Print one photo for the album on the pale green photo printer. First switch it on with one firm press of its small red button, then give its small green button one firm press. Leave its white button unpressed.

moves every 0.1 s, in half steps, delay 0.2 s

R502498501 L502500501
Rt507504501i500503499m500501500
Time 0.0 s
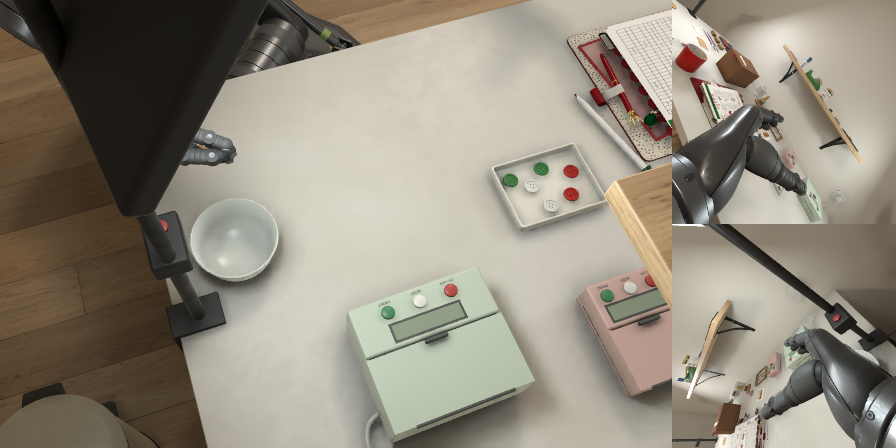C564 R471640355600501506505525403096t515488623i521606624m504606625r487607622l472604602e413697423 L580630470481496402402496520096t515512623i521394624m504394625r487393622l472396602e547695566

Rt537527501i501509496m500509499r500504499
Rt558557487i503525486m500522495r499513495l497504497
Rt551582467i505531479m500539482r497528485l494509493
Rt511588453i505530475m500536479r495531480l490516486
Rt486563463i503515485l491516485
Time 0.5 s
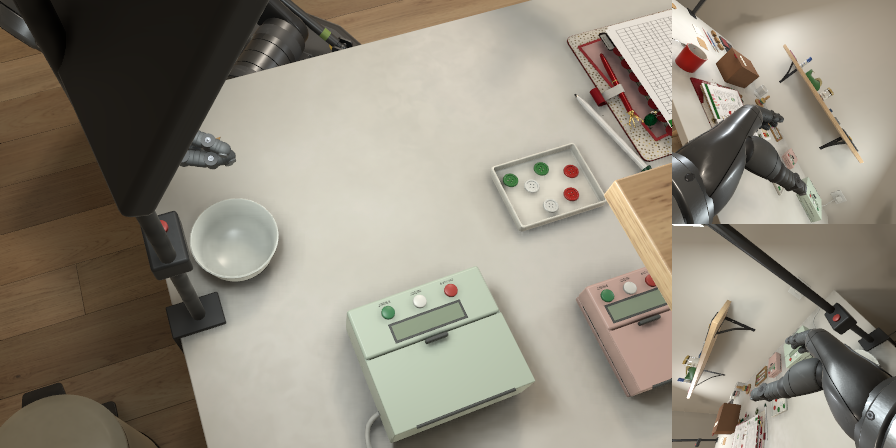C564 R471640355600501506505525403089t551511624i522615620m504616624r487611620l471605602e413697423 L580630470481496402402496520096t515512623i521394624m504394625r487393622l472396602e547695566

Ri501503496m501508493r498509492l494508492
Rt490509495i499498502m501499500l497503497
Rt495494506i493477518m500477515r501489509l499499500
Rt492479512i491444525m499425517r503448520l502477512
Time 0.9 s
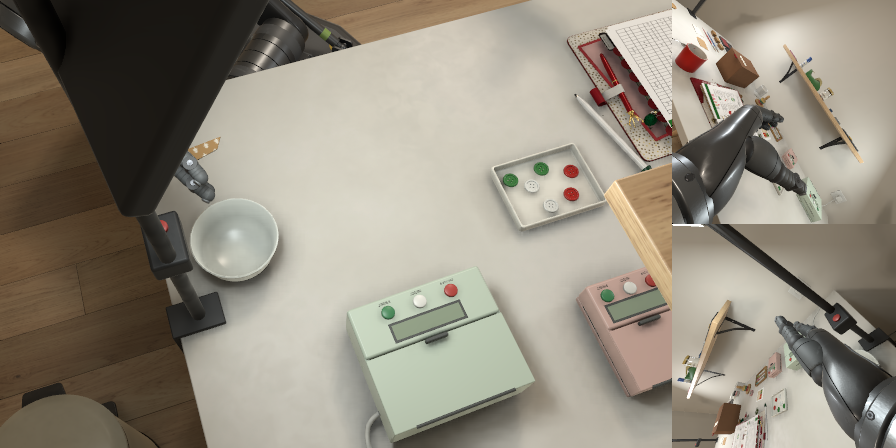C564 R471640355600501506505525403032t563599577i526640602m504652604r483642601l462619590e413697422 L580630470481496402402496520096t515512623i521394624m504394625r487393622l472396602e547695566

Rt482465511i493422518m501400482r506409498l511437506
Rt470456501i497439506m502421455r506414459l515425477
Rt473465494m503465455r504451450l512447458
Rt481477493i500490498r502487467
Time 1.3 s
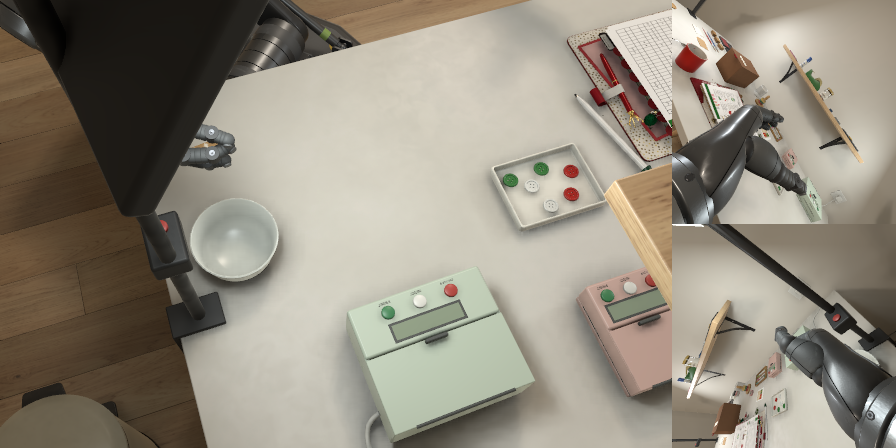C564 R471640355600501506505525403000t551583588i517584629m504578620r486589620l466591605e413697423 L580630470481496402402496520096t515512623i521394624m504394625r487393622l472396602e547695566

Rt490489497i500494498m500499494
Rt496497497r500500494l501500495
R511498497496500503500t497498498m500500499l500501496
R526498489493498510500i500498500
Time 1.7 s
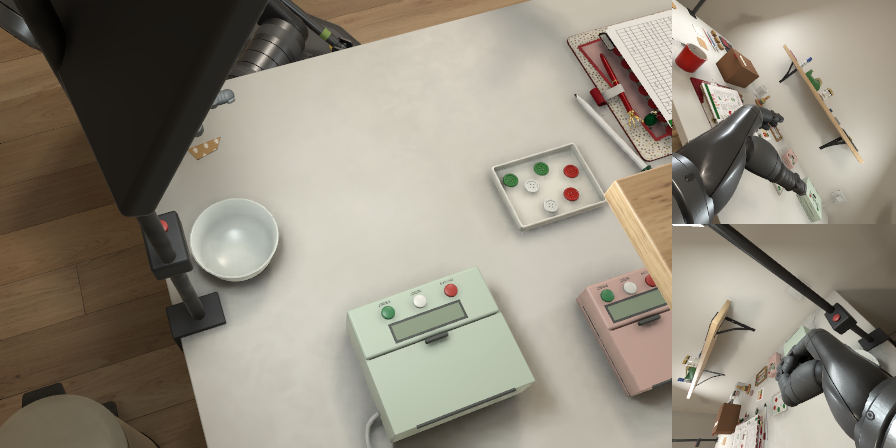C564 R471640355600501506505525403000t524547582i517551626m506544575r490540570l478538563e413697423 L580630470481496402402496520096t515512623i521394624m504394625r487393622l472396602e547695566

R546498477487498516500
R562498467482496522500i500499500
R575502460477496526500
R583506458475496530500
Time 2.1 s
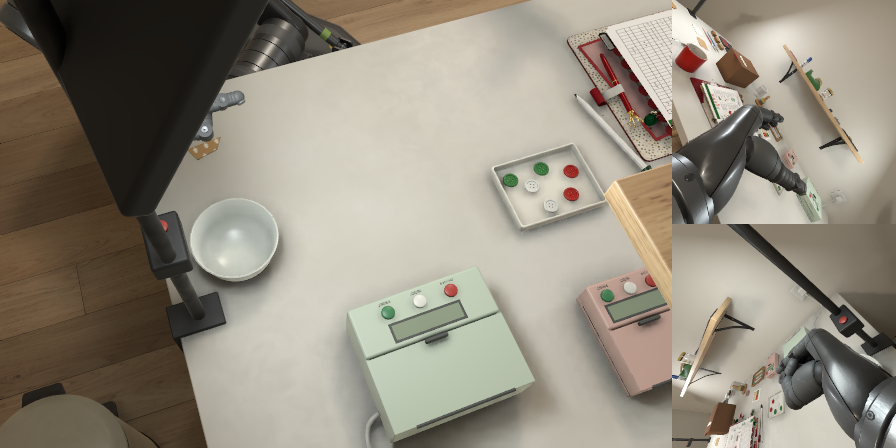C564 R476640352600507507505521402000t521545580i517548624m506544574r490540566l478539560e413695419 L580630470481496402402496520096t515512623i521394624m504394625r487393622l472396602e547695566

R586512457473496531500
R586518457472496533500
R585524459472498533500
R584530460472498533500
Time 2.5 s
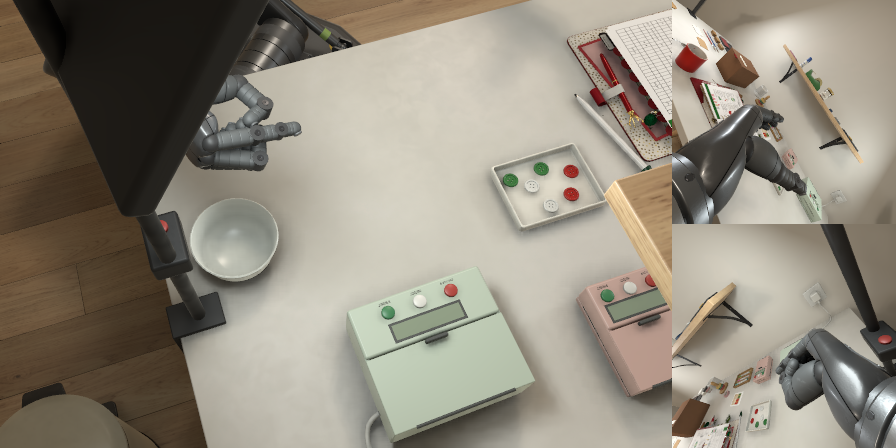C564 R491642344596527507506506400000t521544580i517548624m506544574r490540566l478539560e413689407 L580630470481496402402496520096t515512623i521394624m504394625r487393622l472396602e547695566

R581536461472496533500
R579544462472496533500
R573550464473496531500
R571556467473496531500e524468458 L501498503
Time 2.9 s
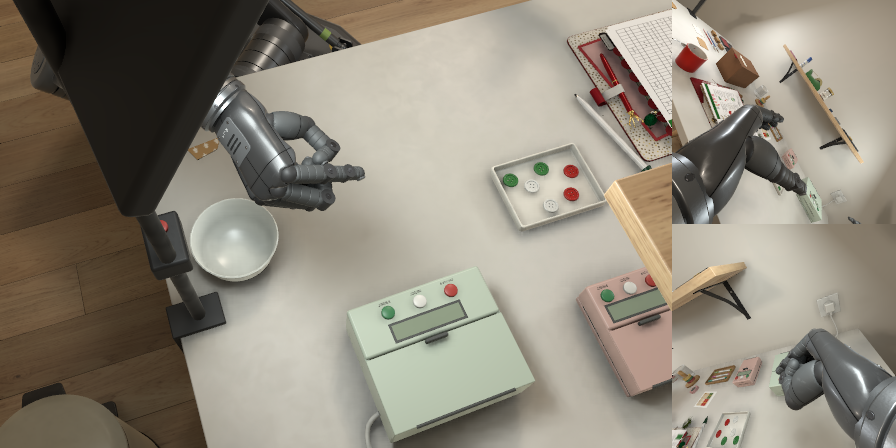C564 R507649335588548503510489401000t521544580i517548624m506544574r490540566l478539560e414680395 L580630470481496402402496519096t515512623i521394624m504394625r487393622l472396602e547695566

R566560469473496531500
R562566472473498531500
R556568475473498531500
R550568479475496530500
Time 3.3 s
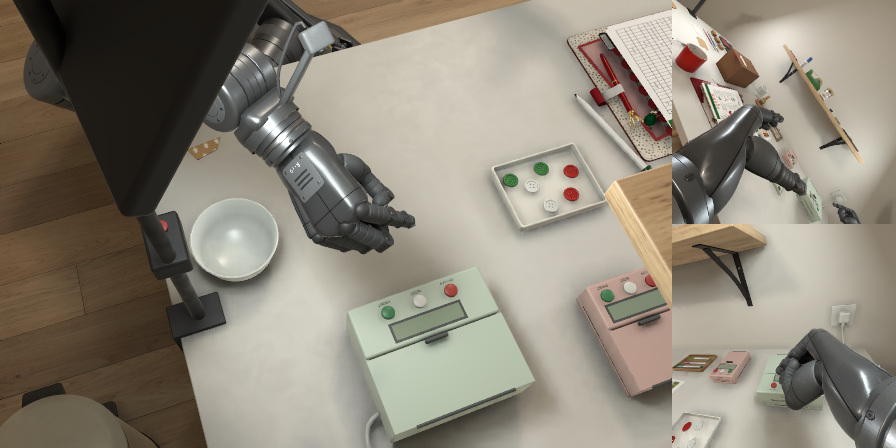C564 R520661328575566496517474405000t521544580i517548624m506544574r490540566l478539560e418673387 L580630470481496402402496519096t515512623i521394624m504394625r487393622l472396602e547695566

R541560483478496525500
R532550487483498520500
R522536493488500514500
R513520498491500509500
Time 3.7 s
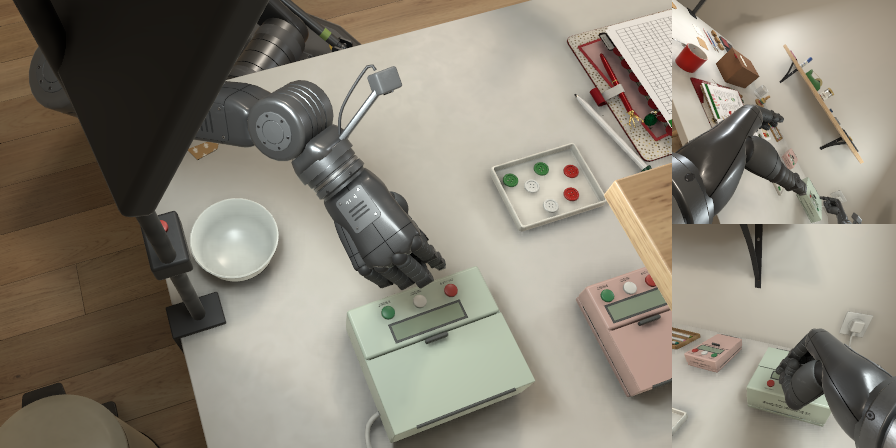C564 R530675323561578485526463411000t521544580i517548624m506544574r490540566l478539560e423669381 L580630469481496402402496519096t515512623i521394624m504394625r487393622l472396602e547695566

R506510501
R502502501
R501498503500500500500
R499498502
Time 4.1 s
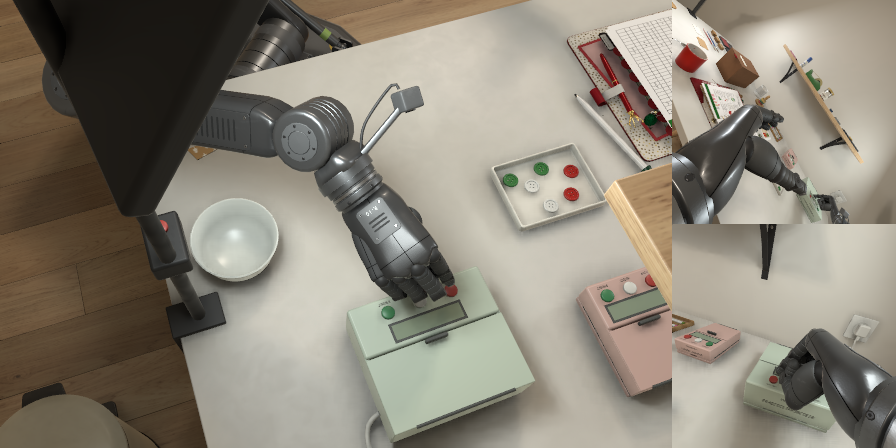C564 R532681321555581480529459413000t521544580i517548624m506544574r490540566l478539560e427670380 L580630469481496402402496520096t515512623i521394624m504394625r487393622l472396602e547695566

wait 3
R499494502
R500494504
R500494504
hold
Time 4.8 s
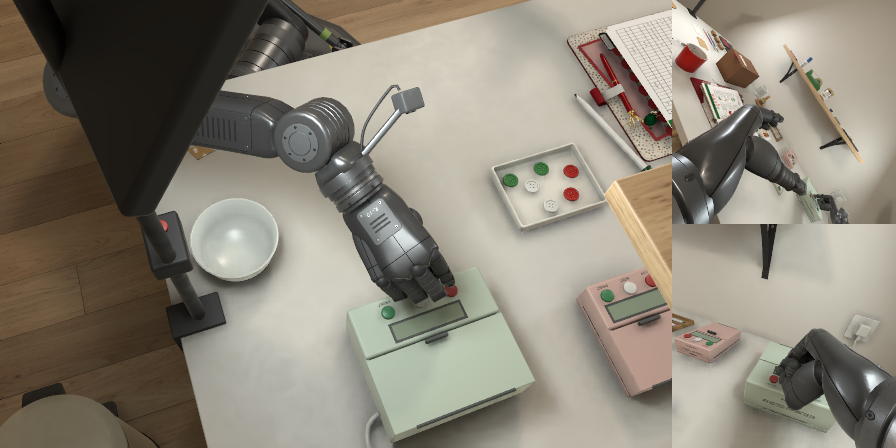C564 R532681321555581480529459413000t521544580i517548624m506544574r490540566l478539560e427670380 L580630469481496402402496520096t515512623i521394624m504394625r487393622l472396602e547695566

hold
R503508499500498500500
R507518499
R507522499
R504520500
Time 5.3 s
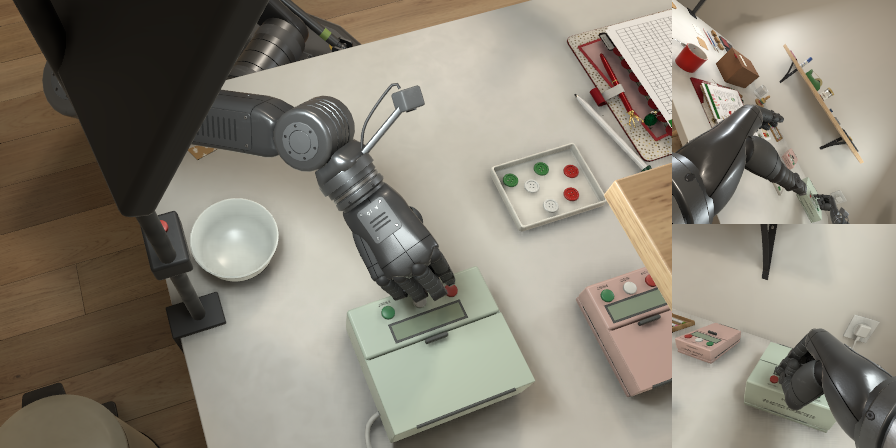C564 R533681321555581481529459414000t521544580i517548624m506544574r490540566l478539560e427670380 L580630470481496402402496520096t515512623i521394624m504394625r487393622l472396602e547695566

R503516499e507516508
R502514501
R499514502
R499516502
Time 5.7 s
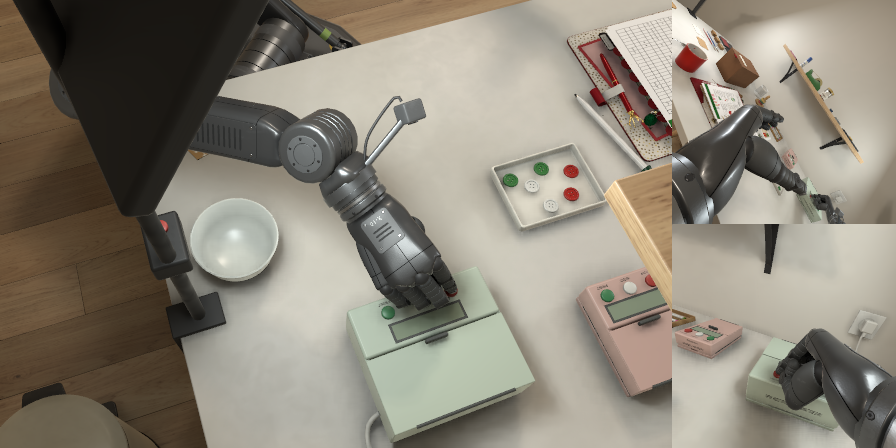C564 R534686321555581481530459414000t521544580i517548624m506544574r490540566l478539560e428672381 L580630469481496402402496520096t515512623i521394624m504394625r487393622l472396602e547695566

R499518502
R500514500
R495494497
R486472493
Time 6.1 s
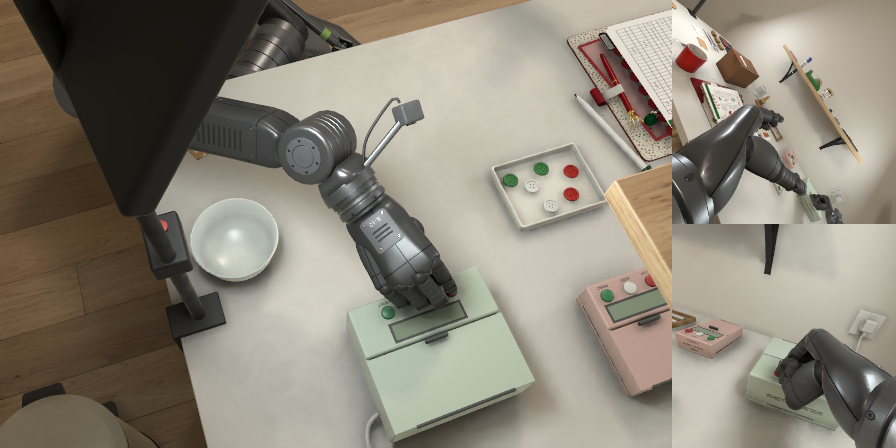C564 R534686321556580480529458414000t521544580i517548625m506544574r490540566l478539560e428674382 L580630470481496402402496520096t515512623i521394624m504394625r487393622l472396602e547695566

R464452486
R442448481
R426468477e443470509
R425496474
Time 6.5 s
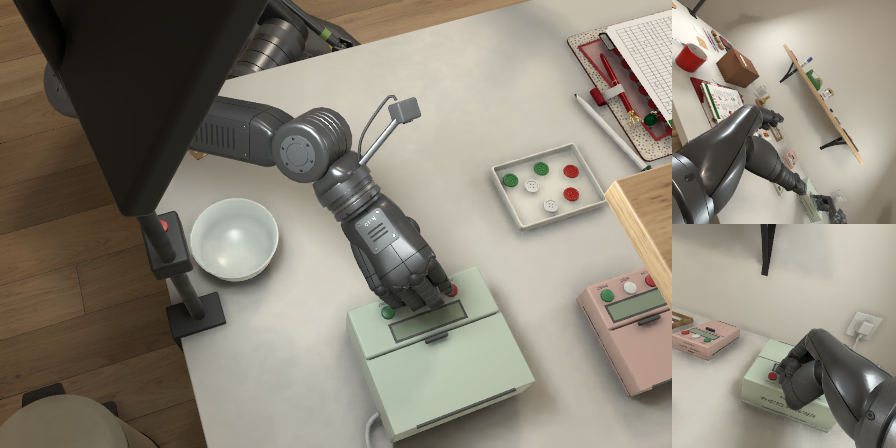C564 R531682319556581481530459414000t521544580i517548625m506544574r490540566l478539560e425669380 L580630469481496402402496520096t515512623i521394624m504394625r487393622l472396602e547695566

R441520478
R463526485
R484518496
R496506500
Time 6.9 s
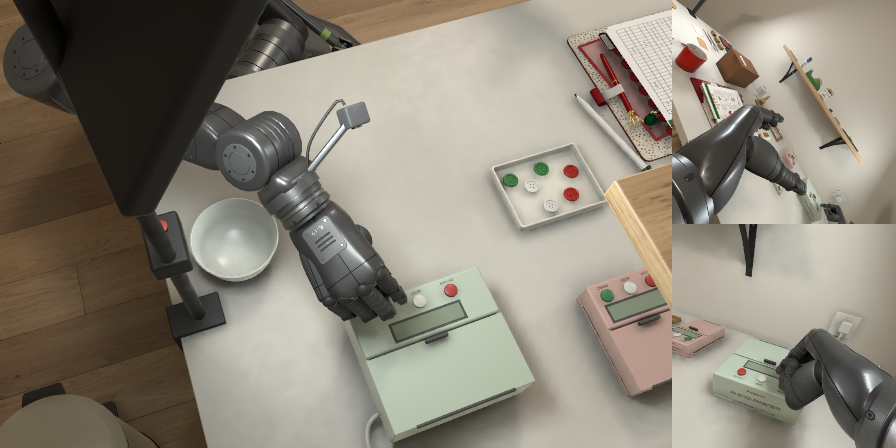C564 R517680314556581481530459414000t521544580i517548625m506544574r490540566l478539560e416666383 L580630470481496402402496520096t515512623i521394624m504394625r487393622l472396602e547695566

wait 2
R499498502
R499500502
R501508503
R501516503500502500500
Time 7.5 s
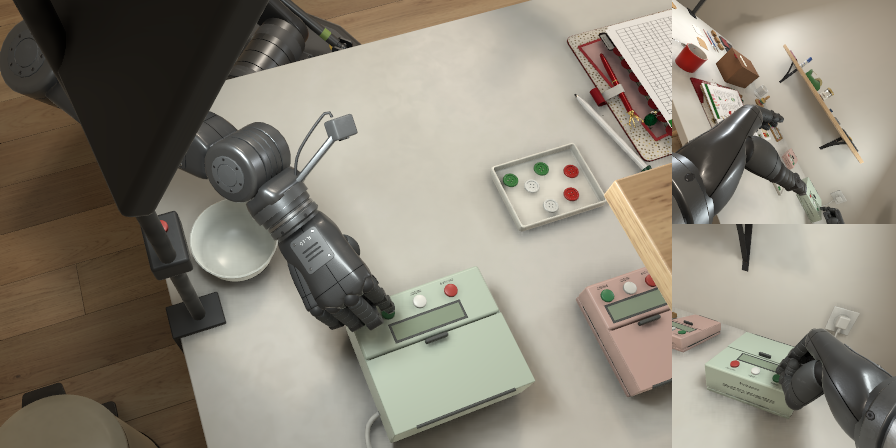C564 R515683314555581481530459414000t521544580i517548625m506544574r490540566l478539560e414666384 L580630470481496402402496520096t515512623i521394624m504394625r487393622l472396602e547695566

R501518503
R499516502
R499516502
R499518502
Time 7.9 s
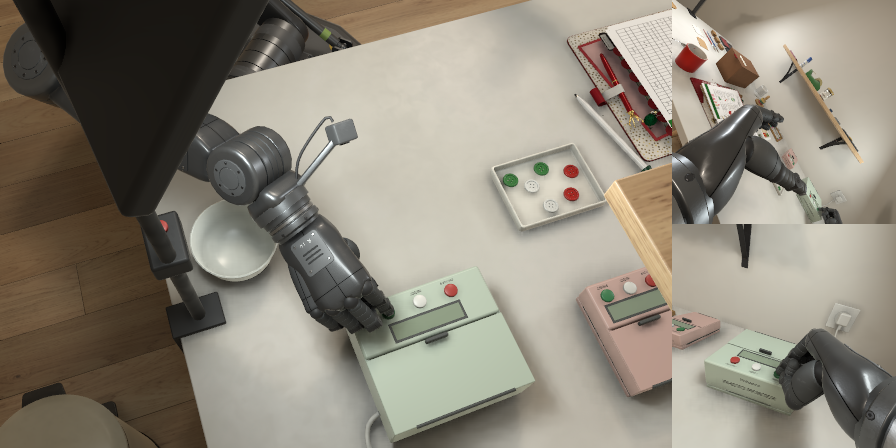C564 R515685314555581481529459413000t521544580i517548625m506544574r490540566l478539560e415668385 L580630470481496402402496520096t515512623i521394624m504394625r487393622l472396602e547695566

hold
R499514502
R497492501
R492464503
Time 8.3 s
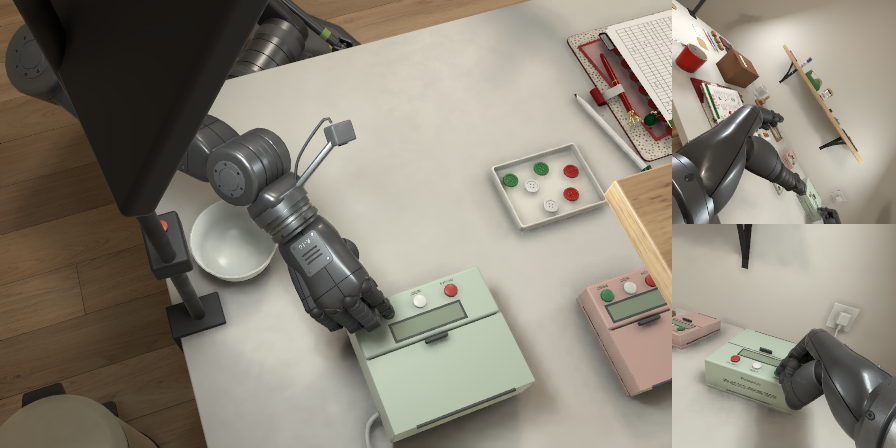C564 R515686314556580480529458414000t521544580i517549625m506544574r490540566l478539560e415669386 L580630470481496402402496520096t515512623i521394624m504394625r487393622l472396602e547695566

R484430505
R473408513
R461404518
R456412520
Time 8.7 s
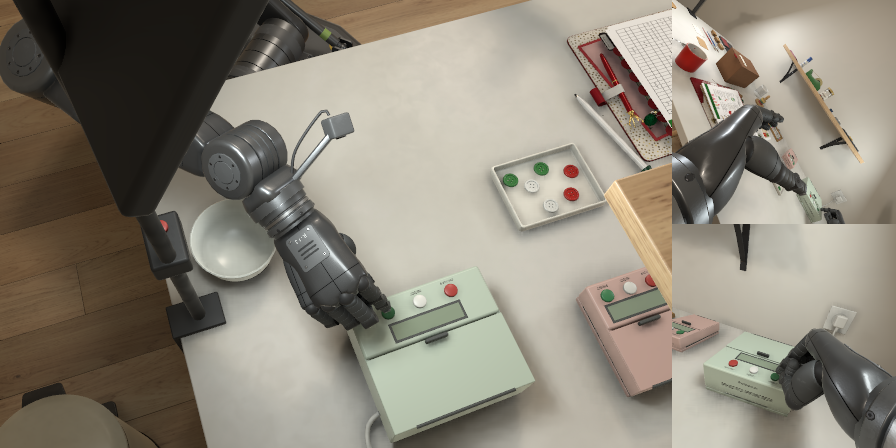C564 R514680314555581480529459413000t521544580i517548625m506544574r490540566l478539560e413666385 L580630469481496402402496520096t515512623i521394624m504394625r487393622l472396602e547695566

R460430515
R468448513
R482472509
hold
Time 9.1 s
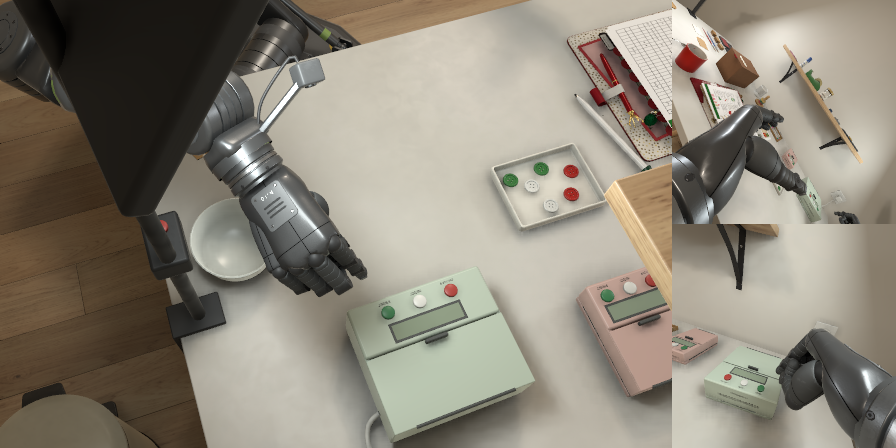C564 R506664317555581480529459413000t521544580i517548625m506544574r490540566l478539560e408662386 L580630470481496402402496520096t515512623i521394624m504394625r487393622l472396602e547695566

hold
R502498501
hold
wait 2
R502498501
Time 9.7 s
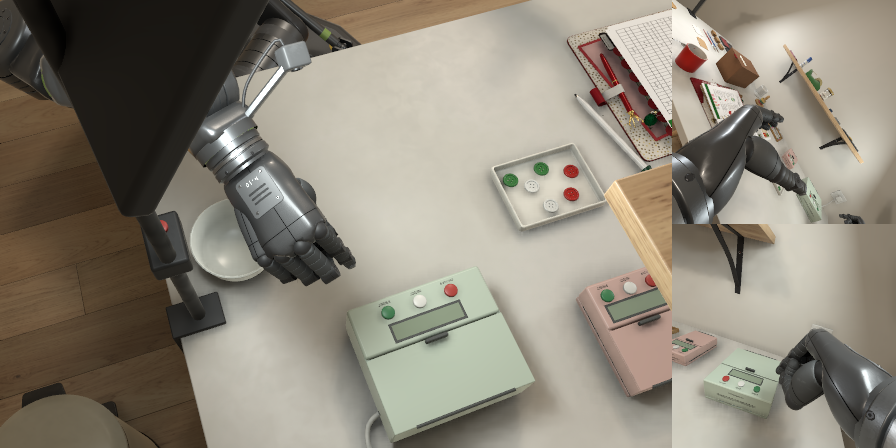C564 R503660318555581481529459413000t521544580i517548625m506544574r490540566l478539560e407662387 L580630470481496402402496520096t515512623i521394624m504394625r487393622l472396602e547695566

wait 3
Rt500500502i500503501
Rt499498518i499517504m499501512r500499505l500499501
Rt497481538i500537504m498509531r499502526l501497514
Rt495458541i502546501m498537547r498528551l499510539
Rt496448525i504541496m498559538r498557550l495543547
Ri504525495m500553519r499558529l493565528
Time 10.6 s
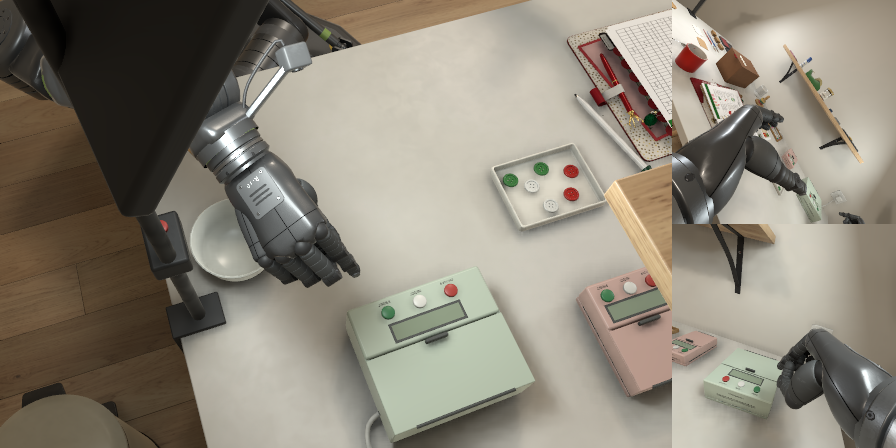C564 R503660318555581481529459413000t520542599i516565628m506544588r490538574l478537563e407662387 L580630470481496402402496520096t515512623i521394624m504394625r487393622l472396602e547695566

Rt499480498m501526503r499542505l496554504
Rt499492498m500510499r500517498l500523495
Rr500509498l500508496
hold
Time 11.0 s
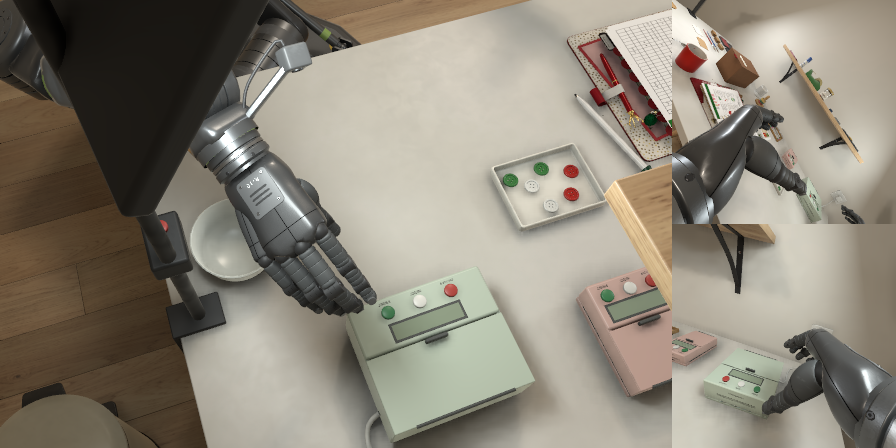C564 R503660318555581481529459413096t516491624i520603625m504603626r488598623l472595607e407662387 L580630470481496402402496520096t515512623i521394624m504394625r487393622l472396602e547695566

Rr500502500
hold
hold
hold
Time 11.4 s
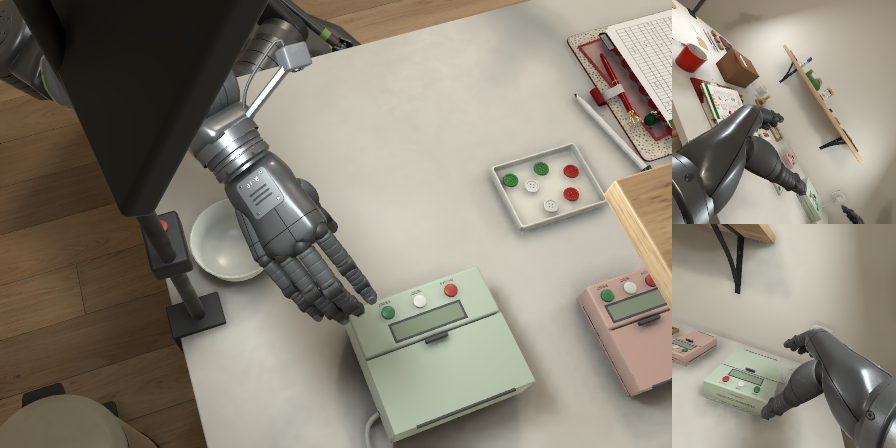C564 R503660318555581480529459413096t515488623i521603625m504606625r488607621l472602603e407662387 L580630470481496402402496520096t515512623i521394624m504394625r487393622l472396602e547695566

hold
hold
hold
hold
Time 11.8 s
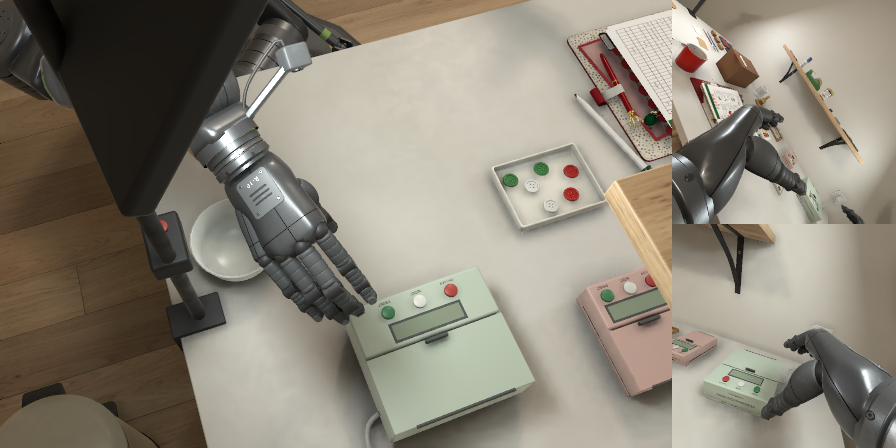C564 R503660318555581481529459413096t515488623i521603625m504606625r488607622l472603603e407662387 L580630470481496402402496520096t515512623i521394624m504394625r487393622l472396602e547695566

hold
hold
hold
hold
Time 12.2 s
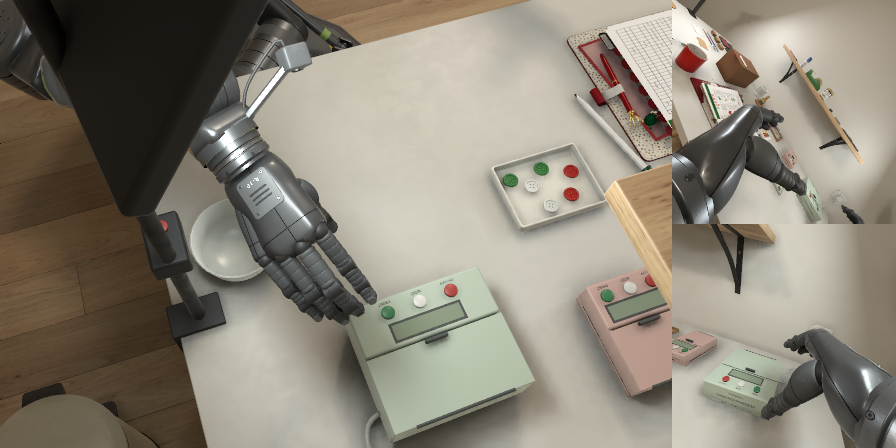C564 R503660318555581481529459413096t515488623i521603625m504606625r488607622l472603603e407662387 L580630470481496402402496520096t515512623i521394624m504394625r487393622l472396602e547695566

done
